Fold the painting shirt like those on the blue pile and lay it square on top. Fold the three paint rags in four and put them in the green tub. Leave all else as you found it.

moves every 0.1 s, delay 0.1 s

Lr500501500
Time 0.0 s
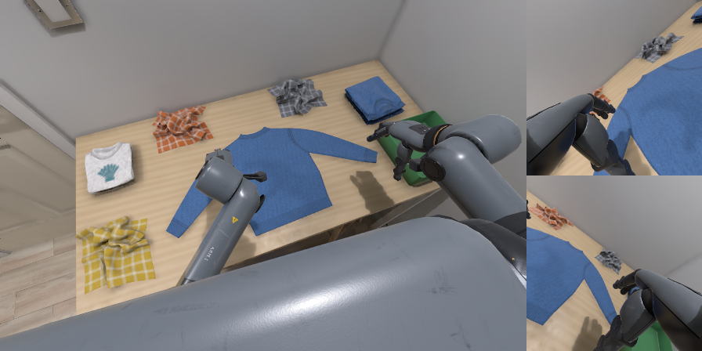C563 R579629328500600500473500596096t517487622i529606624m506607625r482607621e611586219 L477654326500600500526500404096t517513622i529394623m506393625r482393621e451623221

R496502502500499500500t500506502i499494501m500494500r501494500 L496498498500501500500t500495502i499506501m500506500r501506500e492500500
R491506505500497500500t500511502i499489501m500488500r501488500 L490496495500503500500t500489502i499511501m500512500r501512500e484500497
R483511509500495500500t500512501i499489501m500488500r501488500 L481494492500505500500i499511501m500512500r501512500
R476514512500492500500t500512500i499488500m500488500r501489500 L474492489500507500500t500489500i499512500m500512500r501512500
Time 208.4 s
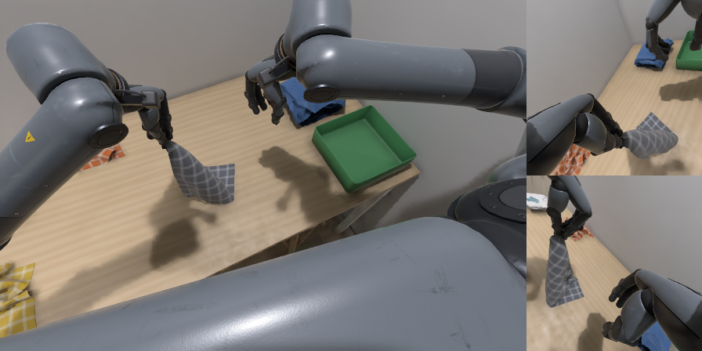C563 R503599333507599484440516578035t516520623i526572625m506572624r485572621e600574305 L450602324501598482491482402000t514462624i524449625m506449625r487452621e389588249

R487510491503510499500e470549496 L480515514502508502500
R487510490504510499500e477528499 L481515514502509501500
R487510490504510499500 L482516513502509499500
R487510491503509499500 L482517513503509499500
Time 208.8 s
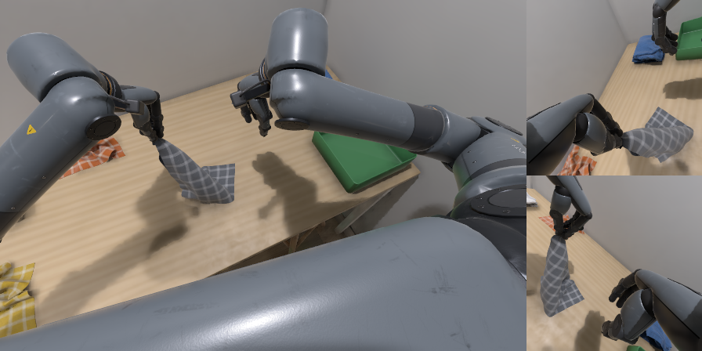C563 R498603330504599488454513588034t517521624i526572624m506572624r485572621e590588304 L442609330497599484479484404000t514462624i524449625m506449625r487452621e388587244

R488511492503509499500 L481517514503509499500
R488511492503510500500 L481518514502508499500
R488511492502510500500 L482518514502508499500
R489512492502510500500 L483518514503509500500
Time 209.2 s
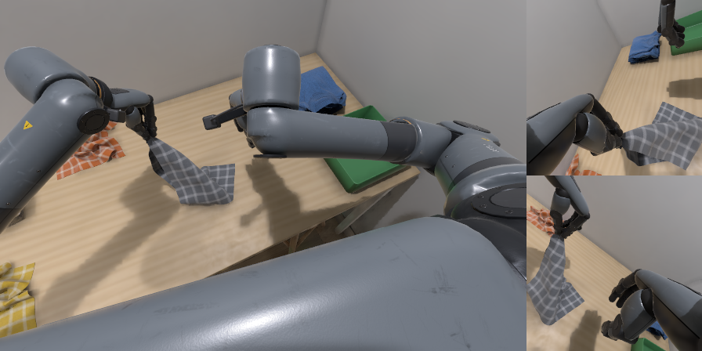C563 R493608326503600491467510594034t517521624i526572624m506572624r485572621e583592306 L434616336496599487467487407000t514462624i524449625m506449625r487452621e387587242

R489512492502510500500 L483518514503509500500
R489512492502510500500 L484519513502509499500
R489513493502510500500 L485519514502509499500
R489513493502511500500 L485519514503508499500
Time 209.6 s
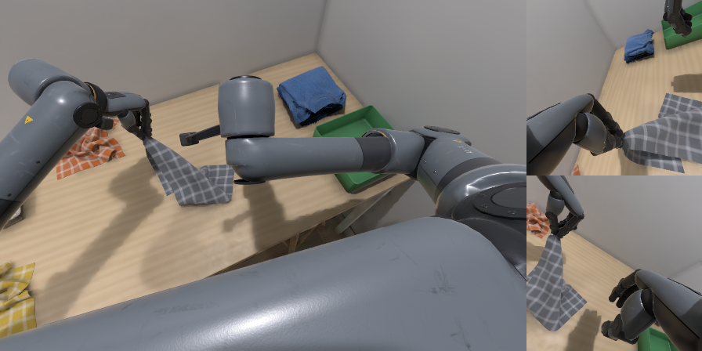C563 R488613323502600493482507598034t517521624i526572624m506572624r485572621e575596306 L426624343496600491454490412000t514462624i524449625m506449625r487452621e388588243

R489513493502511500500 L486520513503508498500
R489514492502510500500e483505502 L486521513502508498500
R489514492502510501500e486491512 L486521513502508499500
R489514494502510501500e488477523 L487521513502508499500
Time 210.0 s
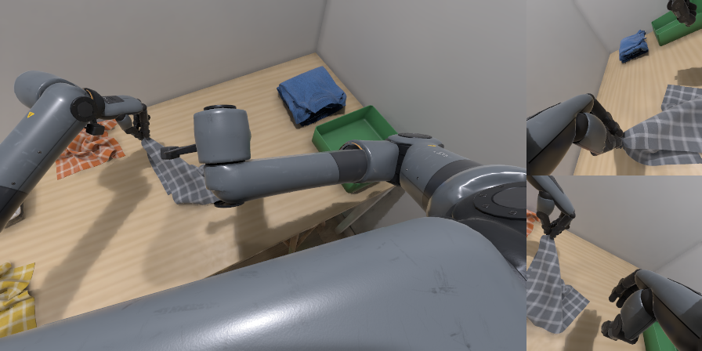C563 R483619320501600496498505600034t517521624i526572624m506572624r485572621e568597308 L420633349497600495443494418000t514462624i524449625m506449625r487452621e389589246

R490514495502510500500e486470527 L488521513502508499500
R491513495502510500500e483473523 L488521512502508499500
R492512496501510500500e483478517 L489519511502507499500
R493510496501508501500e484483512 L491517509502506499500
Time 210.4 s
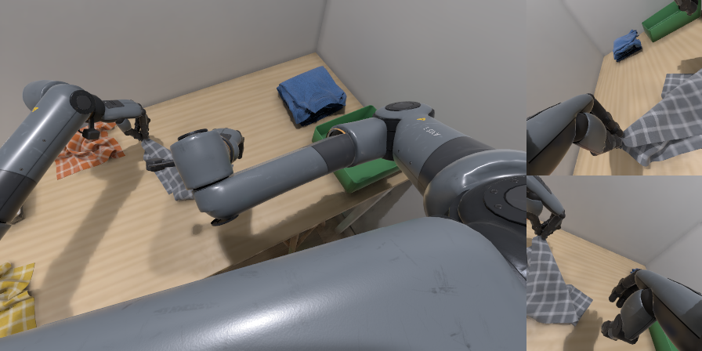C563 R478625317501600499513501599034t517521624i526572624m506572624r485572621e561585318 L415642354499600498433497425000t514462624i524450625m506449625r487452621e392590251

R494509496501507501500e485487509 L493515508502505499500
R496507496501505500500e488491506 L495512506501504500500
R497505498500504500500e491494503 L497508505501503500500
hold
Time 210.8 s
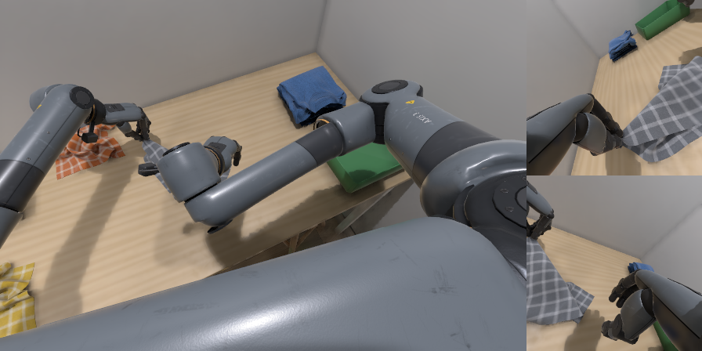C563 R476628316500600500522500598034t517521624i526572624m506572624r485572621e557582320 L412648357500600499429499430000t514462624i524450625m506449625r487452621e394590254

R499501499500500500500 L499501500
hold
hold
hold
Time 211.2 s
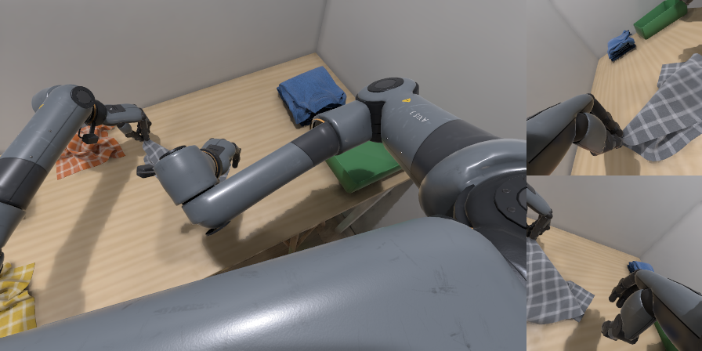C563 R475629316500600500523500597034t517521624i526572624m506572624r485572621e555581321 L412649358500600500428500431000t514462624i524450625m506449625r487452621e395590255

hold
hold
R501500500
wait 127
R495503498499501500500e493495503
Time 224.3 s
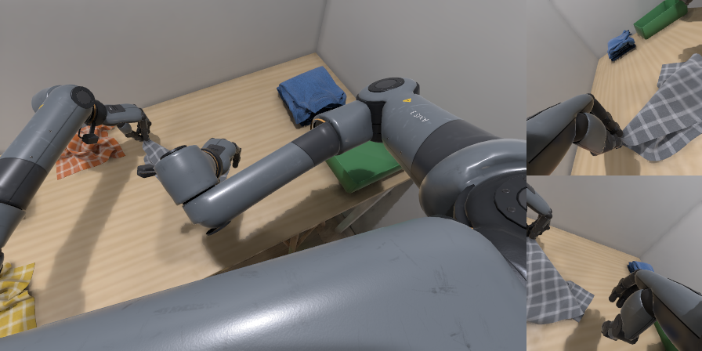C563 R476629316500600500523500597034t517521624i526572624m506572624r485572621e556581321 L412649358500600500428500431000t514462624i524450625m506449625r487452621e395590255

R489506497499502501500e485490505
R482509496499503501500e478491504
R478513495498504501500e474494501
R477515495498505501500e474501497 L500500500
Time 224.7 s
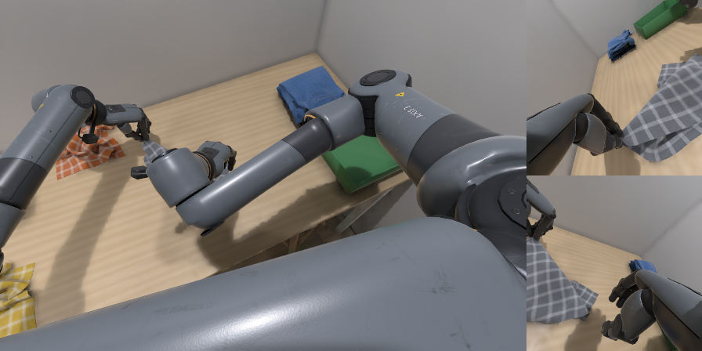C563 R470633314500600498527502596034t517521624i526572624m506572624r485572621e547578322 L412649358500600500428500431000t514462624i524450625m506449625r487452621e395590255

R477517495498504501500e476506494
R478518496498504501500
R479518497497504501500
R479519497497504502500
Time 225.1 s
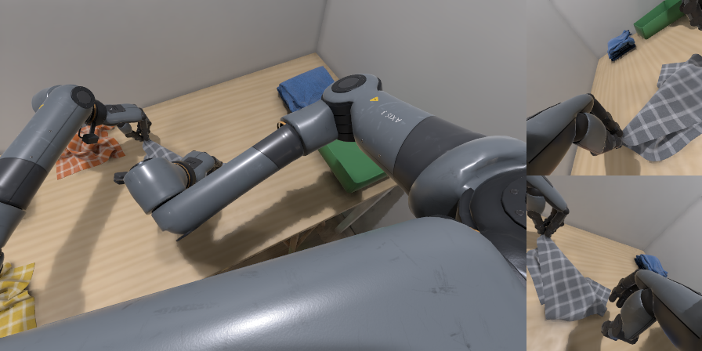C563 R460640312499600495533505594034t517521624i526572624m506572624r485572621e537581319 L412649358500600500428500431000t514462624i524450625m506449625r487452621e395590255

R478521497498503502500
R479522498498503502500
R481522499498503502500
R486523500498502501500
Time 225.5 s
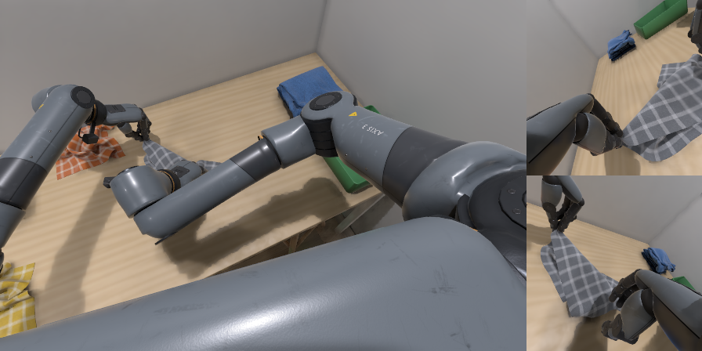C563 R451649311496600491538510592034t517521624i526572624m506572624r485572621e529586313 L412649358500600500428500431000t514462624i524450625m506449625r487452621e395590255

R491523500498502501500e490505492
R496520500
R499515501
R500508500
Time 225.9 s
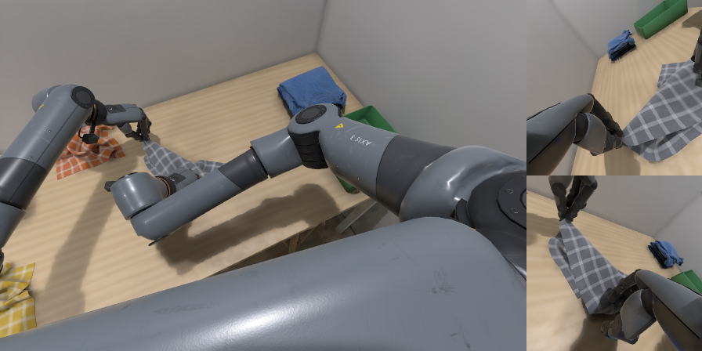C563 R447659311496599488540512591034t517521624i526572624m506572624r485572621e526588310 L412649358500600500428500431000t514462624i524450625m506449625r487452621e395590255

R500503500
hold
hold
hold
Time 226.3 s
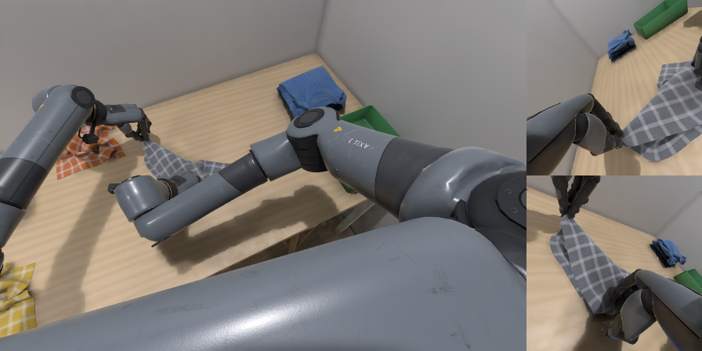C563 R447660311495599489540512591034t517521624i526572624m506572624r485572621e526588310 L412649358500600500428500431000t514462624i524450625m506449625r487452621e395590255

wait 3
R500501500
hold
R500501499
R500501499
hold
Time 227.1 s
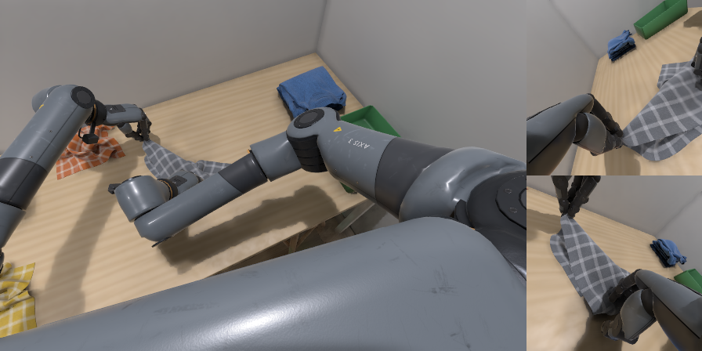C563 R447661311495599489540512591034t517521624i526572624m506572624r485572621e526588310 L412649358500600500428500431000t514462624i524450625m506449625r487452621e395590255

hold
R500500500
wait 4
R500501500
hold
R500501500
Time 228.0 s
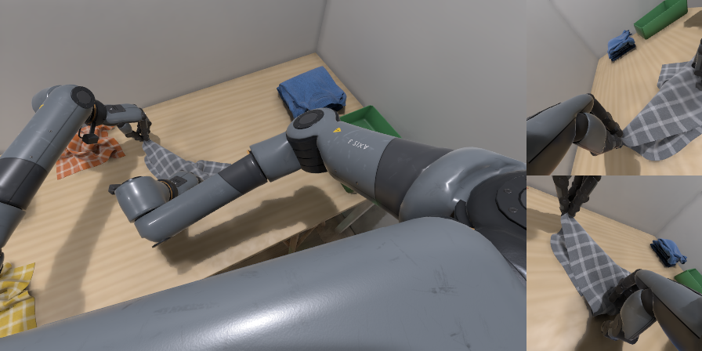C563 R447661311495599489540512591034t517521624i526572624m506572624r485572621e526588310 L412649358500600500428500431000t514462624i524450625m506449625r487452621e395590255

R500501500
hold
hold
hold
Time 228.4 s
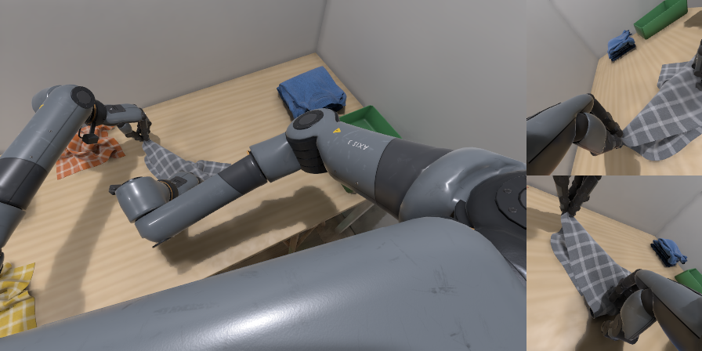C563 R447662311495599489540512591034t517521624i526572624m506572624r485572621e526589310 L412649358500600500428500431000t514462624i524450625m506449625r487452621e395590255

hold
hold
hold
R501501500
R501502500
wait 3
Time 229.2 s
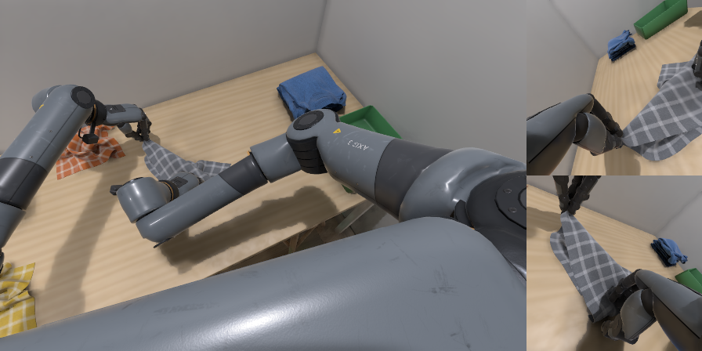C563 R447662311495599489540512591034t517521624i526572624m506572624r485572621e526589310 L412649358500600500428500431000t514462624i524450625m506449625r487452621e395590255

hold
R500500499
hold
R500501500
R500501500
R500501500
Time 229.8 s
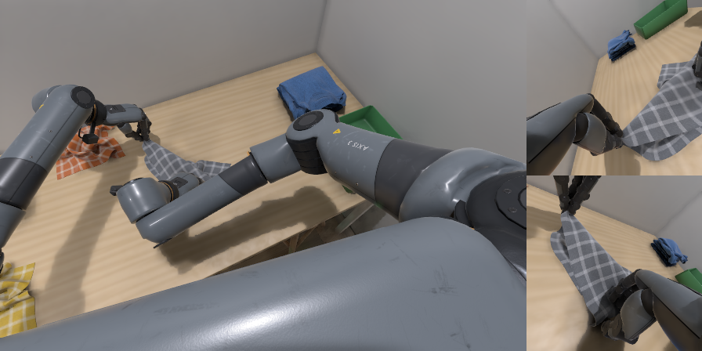C563 R447662311495599489540512591034t517521624i526572624m506572624r485572621e526589310 L412649358500600500428500431000t514462624i524450625m506449625r487452621e395590255

R500501500
hold
Ri500500501
hold
Ri500501501
Ri500501500
R502501501
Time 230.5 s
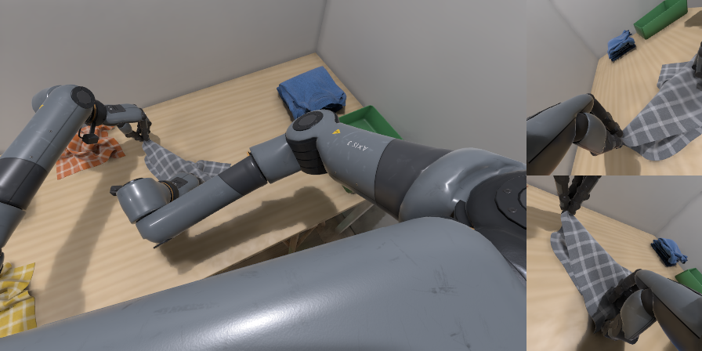C563 R447662311495599489540512591034t517521624i526571625m506572624r485572621e526589310 L412649358500600500428500431000t514462624i524450625m506449625r487452621e395590255

R505501504
R509501506
R512501508i500502500
R513502509
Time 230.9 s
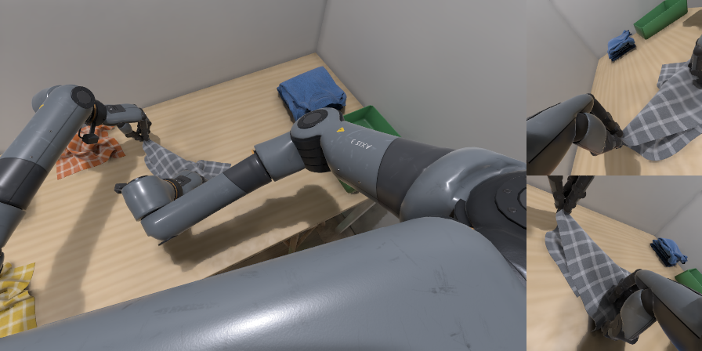C563 R450663313495599489540512591034t517521624i526571625m506572624r485572621e529589311 L412649358500600500428500431000t514462624i524450625m506449625r487452621e395590255

R513502509
R513502508m500501501
R513502509i500503501
R514503509
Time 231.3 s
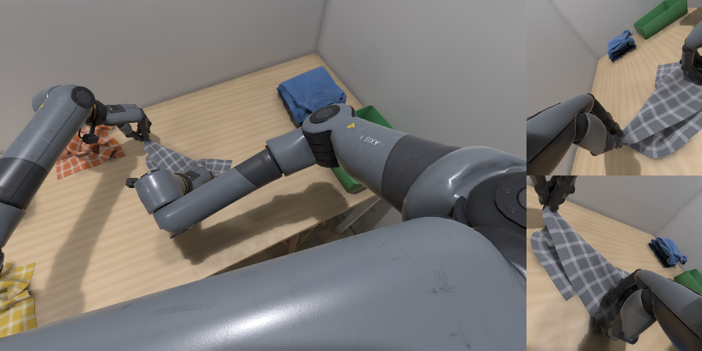C563 R455663317495599489540512591033t517521624i526571624m506571624r485572621e534589313 L412649358500600500428500431000t514462624i524450625m506449625r487452621e395590255

R514503509m500502501
R513503508
R511503507m500502501
R508503504i500504501m500502501
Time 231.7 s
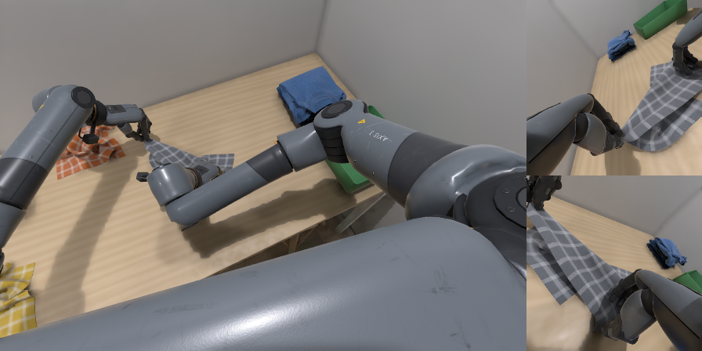C563 R460663320495599489539512591034t517521624i526571625m506571625r485572621e539588315 L412649358500600500428500431000t514462624i524450625m506449625r487452621e395590255

Rm500502501
hold
hold
Ri500503500
hold
hold
hold
Rm500502500
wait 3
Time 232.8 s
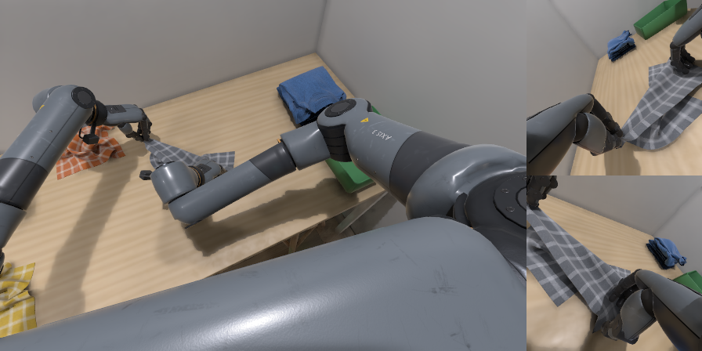C563 R460663321495599490540512591035t517521624i526572625m506572624r485572621e540588315 L412649358500600500428500431000t514462624i524450625m506449625r487452621e395590255

hold
Rm500500501
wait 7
Rm500500501
hold
hold
hold
Rm500499500
Rm500499500
Rm500500499
Rm500501500
Ri500502500m500501500
hold
hold
hold
hold
Rm500500501
hold
Ri500501501
hold
hold
Ri500501500
hold
hold
hold
R501502499i500501500 L499500500500501500500
R500498499501500499500m500501500 L500500500
R499494498503500498500 L502500499500502500500
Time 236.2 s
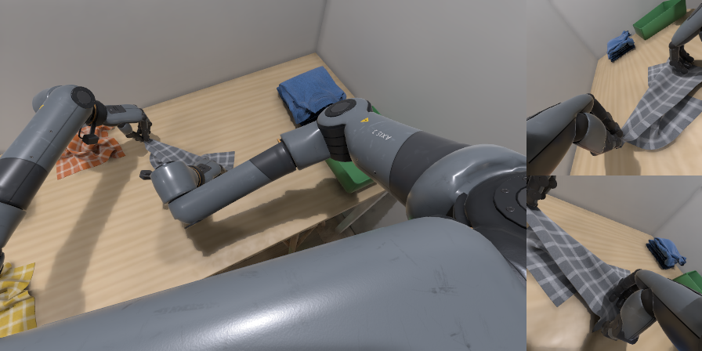C563 R461662321496599490540511591035t517521624i526573625m506572625r485572621e540588315 L412649358500600500427500431000t513462624i524451625m506449625r487452621e395590255

R497491499504500497500 L504501497500503500500
R496492499505499497500i500499500 L504502496500503500500
R495494500505498498500 L504502496500503500500
R493496500505497498500 L504501496500503500500
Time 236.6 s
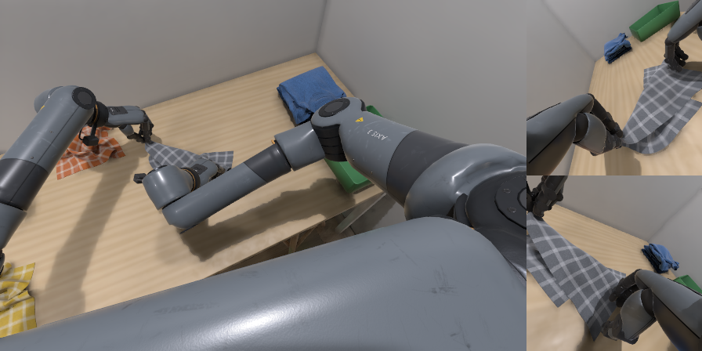C563 R459659320499600496539504592035t517521624i526573625m506573625r485572621e537587315 L413650357500600500425500434000t513462624i524451625m506449625r487452621e395591255

R494498500505497498500 L504501497500502500500
R494499499504498498500 L503501497500502500500
R496499500502499499500 L502501498
hold
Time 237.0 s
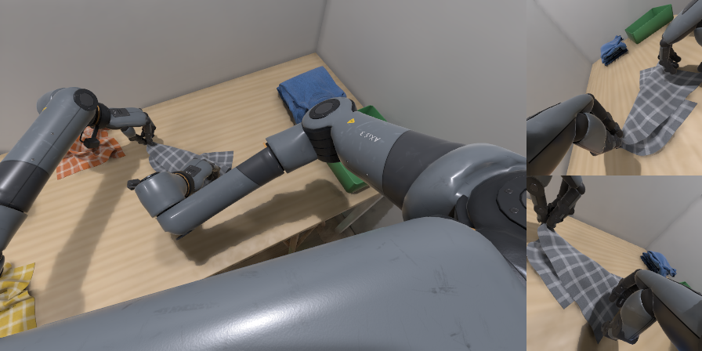C563 R457659321502600502536497593035t517521624i526572625m506573625r485572621e533587314 L415650355500600500423500437000t513462624i524451625m506449625r487452621e395591254

L501500500
hold
hold
hold
R500503499501500500500
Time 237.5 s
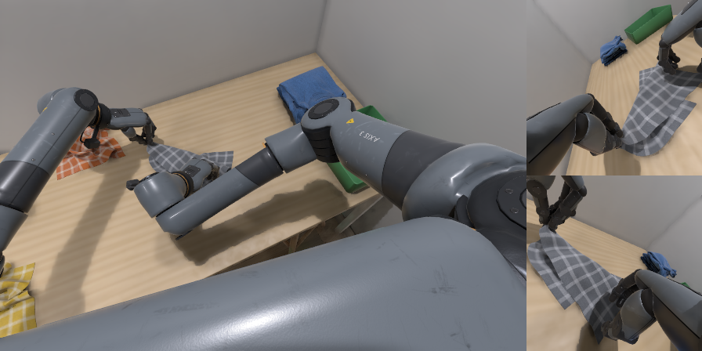C563 R457658321502600502535497593035t517521624i526572625m506573625r485572621e533587314 L415650355500600500423500437000t513462624i524451625m506449625r487452621e395591254

R501505498
R501507498
R501507498501499500500
R501506498e499500500
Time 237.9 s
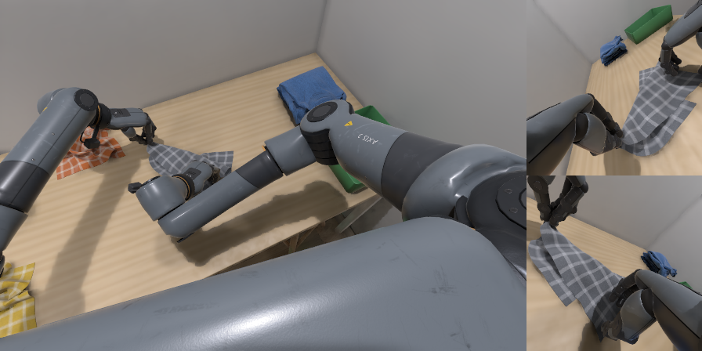C563 R457661320502600504535496594035t517521624i526572625m506573625r485572621e532588313 L415650355500600500423500437000t513462624i524451625m506449625r487452621e395591254

R501505499e499499500
R501503499e499500500
hold
R500500500
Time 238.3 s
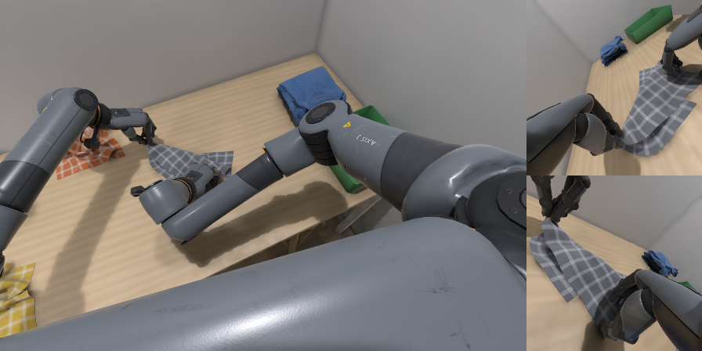C563 R457662319502600504535496594035t517521624i526572625m506573625r485572621e532587313 L415650355500600500423500437000t513462624i524451625m506449625r487452621e395591254

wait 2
R500501500
R500503500
R500503500
R501504500
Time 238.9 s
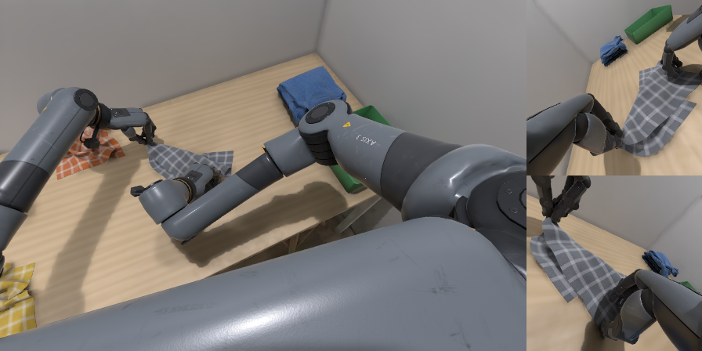C563 R457663320502600504535496594035t516521624i526572625m506573625r485572621e532588313 L415650355500600500423500437000t513462624i524451625m506449625r487452621e395591254

hold
R501503500t501500500
hold
R501503500501500500500t501500499
hold
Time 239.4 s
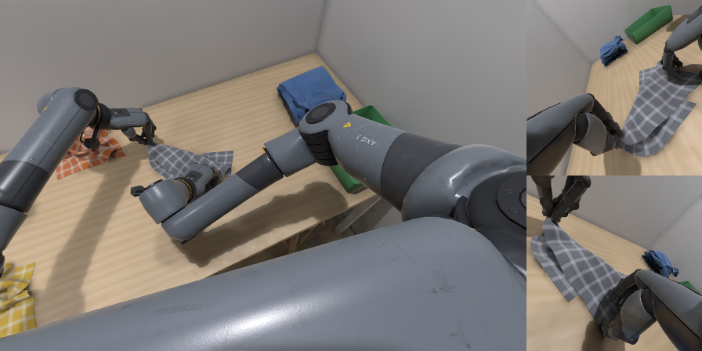C563 R457663319501600504535496594034t516522624i526572625m506573625r485572621e532588313 L415650355500600500423500437000t513462624i524451625m506449625r487452621e395591255

hold
Rt501500500
hold
R500503501t501500501
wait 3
R501503501499501500500
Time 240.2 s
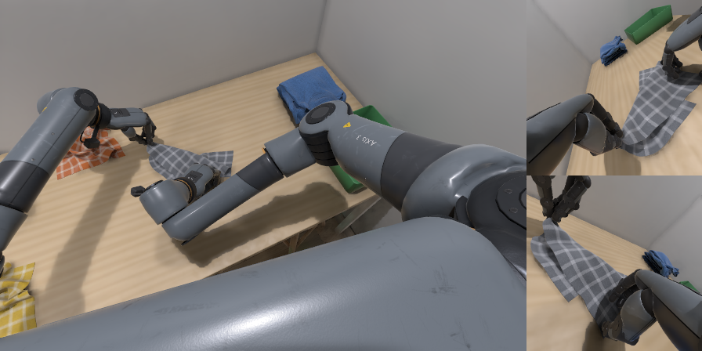C563 R457663320501600504534496594034t516522623i526572625m506573625r485572621e532588313 L415650355500600500423500437000t513462624i524451625m506449625r487452621e395591255

R501503501498501501500
R501503501498500501500t502500501
hold
R500503500
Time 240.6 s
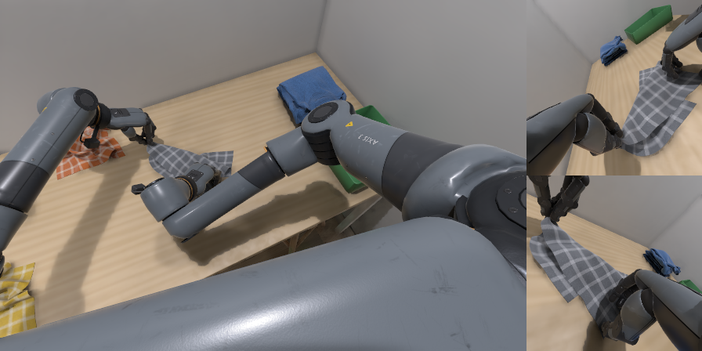C563 R457663320500600501535499594035t517521624i526572625m506573625r485572621e533588314 L415650355500600500423500437000t513462624i524451625m506449625r487452621e395591255

hold
hold
Rt502500500
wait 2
R501503500499500500500
R501503500498500500500t501500500
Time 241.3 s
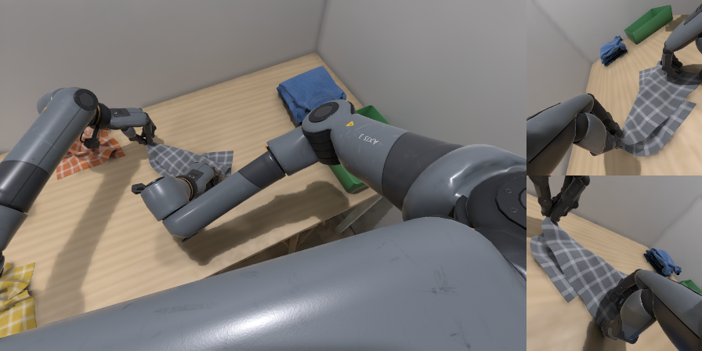C563 R457663320500600501535499594034t517522624i526572625m506573625r485572621e533588314 L415650355500600500423500437000t513462624i524451625m506449625r487452621e395591255

Rt501500499
R500503500
R500503500
Rm500499500
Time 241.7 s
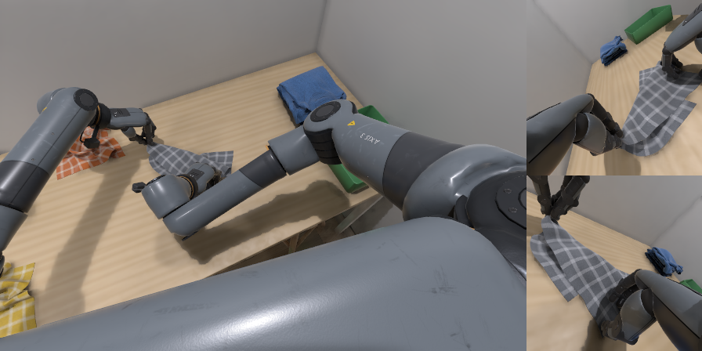C563 R457663320499600499535501594034t518522623i526572625m506573625r485572621e534588314 L415650355500600500423500437000t513462624i524451625m506449625r487452621e395591254

hold
Rt500500501
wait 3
Rt500499500
Rt500503500i500497500m500496500r500496500
R501503500499500500500t500505500i500495500m500495500r501494500
Rm500495500
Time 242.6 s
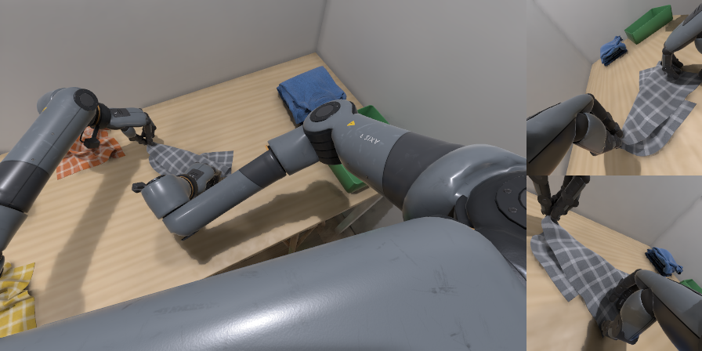C563 R457663320499600499535501594031t517523624i526571625m506570625r485570621e534588314 L415650355500600500423500437000t513462624i524451625m506449625r487452621e395591255

R501504501t500505500i500495500m500495500r501494500
Rt500505500i500495500m500495500r501494500
Rt500505500i500495500m500495500r501494500
R501503501t500505500i499495500m500495500r501494499
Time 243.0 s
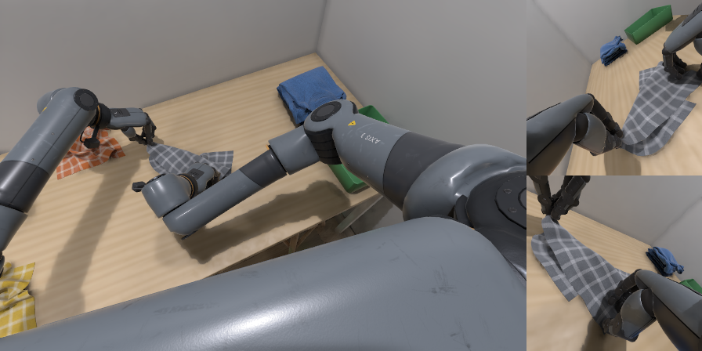C563 R457663320499600498535502594020t517527624i525564625m506563625r486562621e534588314 L415650355500600500423500437000t513462624i524451625m506449625r487452621e395591255

Rt500506500i499495500m500495500r501494499
R501504501t500506500i499495500m500495500r501494500
Rt500507500i499494500m500495500
Rt501508500i499494500m500495500r500495500
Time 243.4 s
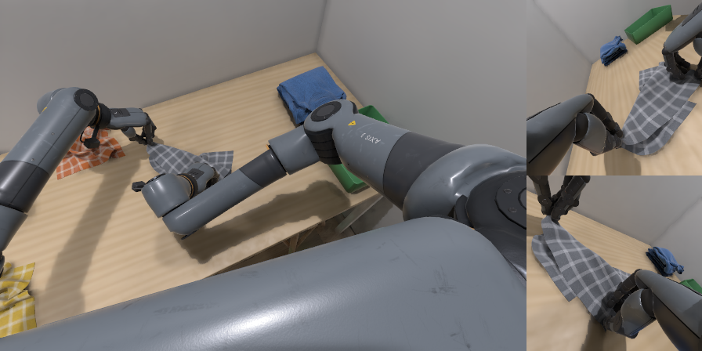C563 R457663320499600498535502594012t516530624i525559625m506558625r487555621e534588314 L415650355500600500423500437000t513462624i524451625m506449625r487452621e395591255

R501503500t501504499i499494499m500494499r501494500
Rt501503499i499493499m500494499
R501504501i499494499m500494500r500496500
Rm500495500
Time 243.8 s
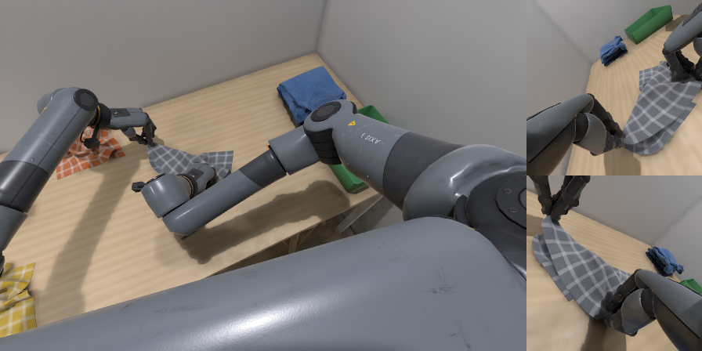C563 R457663319499600498535502594002t517533624i524551625m506551625r487549621e534588314 L415650355500600500423500437000t513462624i524451624m506449625r487452621e395591255

Rt500504499i500499500m500500499
Rt501515496i500494498m500498498
Rt503525491i499489495m500496497
Rt504528488i499485493m500493497
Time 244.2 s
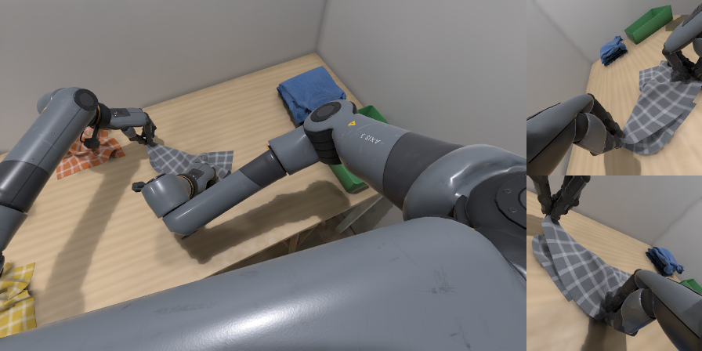C563 R457663320499600498535502594000t516536623i524549624m506550624r487548621e534588314 L415650355500600500423500437000t513462624i524451624m506449625r487452621e395591255

Rm500492496
hold
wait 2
R502497501 L500498500
R502491501500499500500 L501495499500501500500
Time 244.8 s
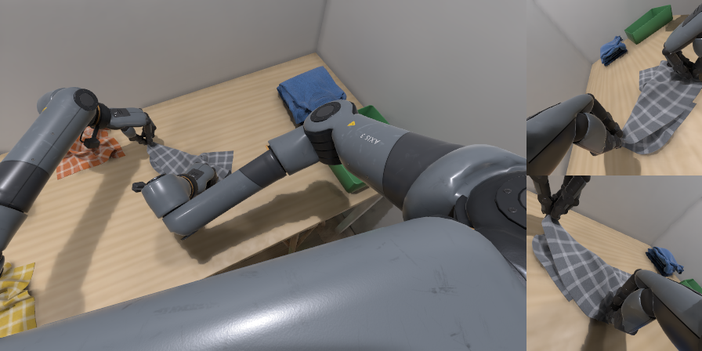C563 R457663320499600498535502594000t516538623i523546623m506551624r487548621e534588314 L415650355500600500423500437000t513462624i524451624m506448625r487452621e395591255

R502484501500497500500 L501492498500502500500
R503478501501496499500 L501489497500502500500
R504474501501495499500 L502485497500503500500
R505471502501495500500e510485511 L503483497
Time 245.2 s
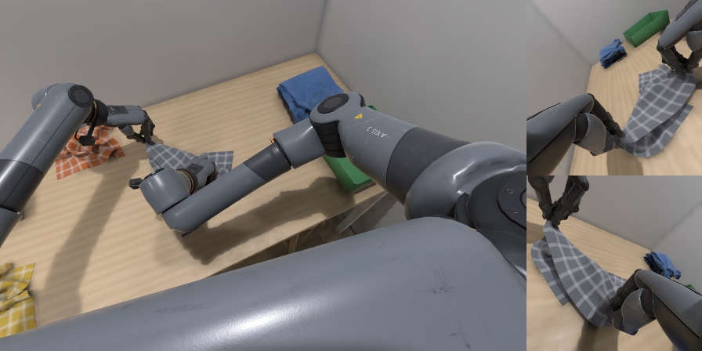C563 R459654320500600499529501596000t516538623i523546623m506551624r487548621e537584317 L416645354500600500420500439000t513462624i524451624m506448625r487452621e393590254

R508469503500494500500e514482513 L504481496499499500500
R510468503499492500500e518481513 L505479495498495500500
R512467503498491500500 L505477493498493500500
R513467504498491500500 L506475493499493501500
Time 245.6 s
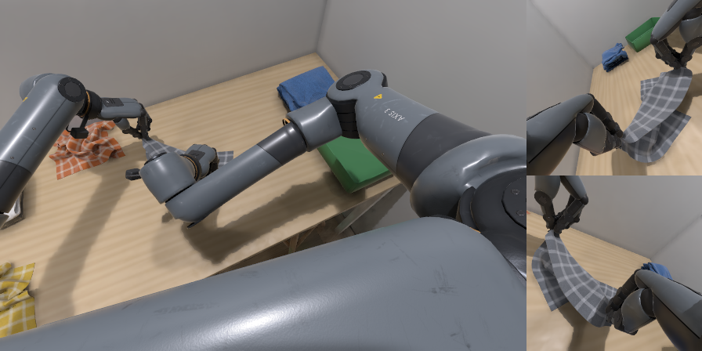C563 R463640322499600499518501598000t516538623i523547623m506551624r487548621e545576322 L418636352500600498424499435000t513462624i524451624m506448625r487452621e390587251

R515468504498491500500 L507475492499493501500
R516469505498491501500 L507474492498493501500
R517470506498491501500e528480506 L508475492498493500500
R517472505498491500500e528478505 L509476492498493500500
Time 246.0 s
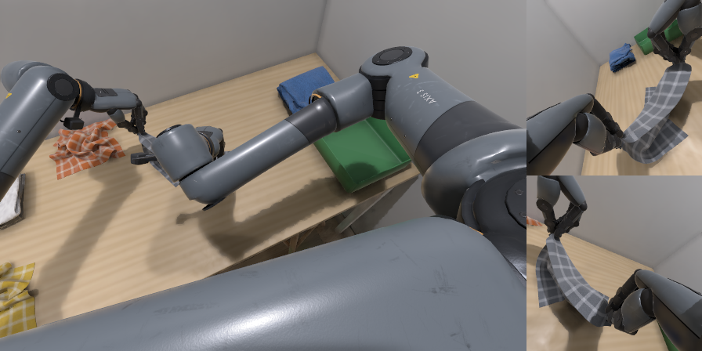C563 R469628324498600496506504600000t516539623i523547623m506551624r487548621e554571325 L420627349498600496430496428000t513462624i524451624m506448625r487452621e388585248

R518473505498490500500e529479502 L510476490498492500500
R518474506498490500500e532480500 L511476490498491501500
R520475506498490500500e532481497 L514476489498491501500
R521474506498489500500e535479495 L515475488498490500500
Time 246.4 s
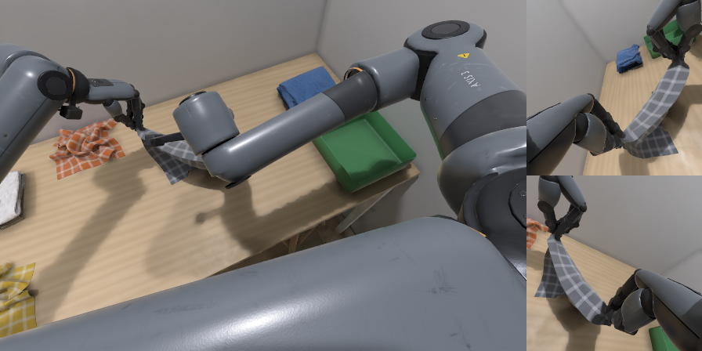C563 R478615326498600494489506599000t516539623i523547623m506551624r487548621e570560326 L426615344498600493441494419000t513461624i524451624m506448625r487452621e385582245

R522475507497489500500 L517476487498490500500
R523477507497489500500 L518477486498490500500
R523478507498489501500 L519477486497490500500
R521481506498489501500e532504482 L519479486497490500500
